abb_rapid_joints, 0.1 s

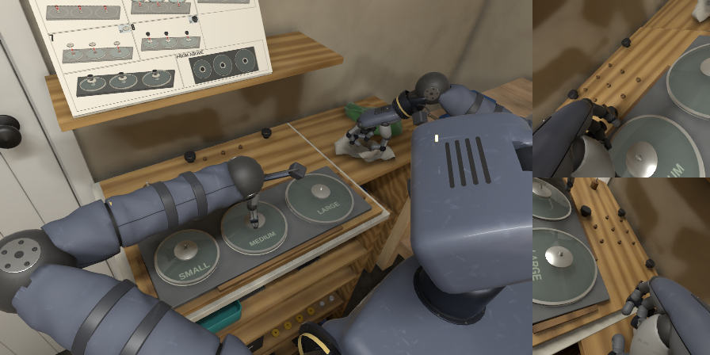R joints 90 85 -72 115 102 -69 -8, 455 -338 120, 0 0 -100, 78 63 0, 15, tips 17 26 106, 17 68 108, 7 43 74, -10 40 66, -21 39 60. L joints 109 37 -97 126 71 -67 77, 450 27 94, -4 -10 -99, -93 36 1, 55, tips 16 1 124, 15 -95 125, 7 -43 73, -10 -42 63, -22 -40 57. Torso joints 523. Base. Camera 11 306 671, 59 -43 -68, -54 -84 5
T_ROB_R: MoveAbsJ [89.8,84.9,-72.3,115.1,102.4,-69.3,-7.6], vmax, fine, tool0;
T_ROB_R: g_MoveTo 14.7;
T_ROB_R: Set_thumb [16.8,25.9,106.0];
T_ROB_R: Set_index [17.0,67.9,108.2];
T_ROB_R: Set_middle [6.6,43.2,73.9];
T_ROB_R: Set_ring [-9.9,40.2,66.1];
T_ROB_R: Set_little [-21.2,39.1,59.5];
T_ROB_L: MoveAbsJ [108.5,36.8,-96.8,125.6,70.9,-67.0,76.6], vmax, fine, tool0;
T_ROB_L: g_MoveTo 54.9;
T_ROB_L: Set_thumb [16.0,0.9,124.1];
T_ROB_L: Set_index [15.4,-94.7,125.0];
T_ROB_L: Set_middle [6.7,-43.2,72.9];
T_ROB_L: Set_ring [-10.3,-41.5,63.1];
T_ROB_L: Set_little [-22.2,-40.0,56.9];
Set_torso [522.6];
Set_base [0.0,0.0,0.0];

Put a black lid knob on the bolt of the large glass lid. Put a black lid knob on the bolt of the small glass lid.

T_ROB_R: MoveAbsJ [89.8,84.8,-72.2,115.1,102.4,-69.4,-7.5], vmax, fine, tool0;
T_ROB_R: Set_thumb [16.8,25.7,106.0];
T_ROB_R: Set_index [16.8,68.0,108.1];
T_ROB_R: Set_middle [6.6,43.2,74.0];
T_ROB_R: Set_ring [-10.0,40.3,65.5];
T_ROB_R: Set_little [-20.9,39.0,59.5];
T_ROB_L: MoveAbsJ [112.2,33.7,-98.4,124.2,72.0,-70.5,75.3], vmax, fine, tool0;
T_ROB_L: g_MoveTo 57.0;
T_ROB_L: Set_thumb [16.1,2.0,124.0];
T_ROB_L: Set_index [15.4,-95.9,125.2];
T_ROB_L: Set_middle [5.7,-43.6,74.1];
T_ROB_L: Set_ring [-10.3,-41.0,64.6];
T_ROB_L: Set_little [-21.9,-39.8,57.6];
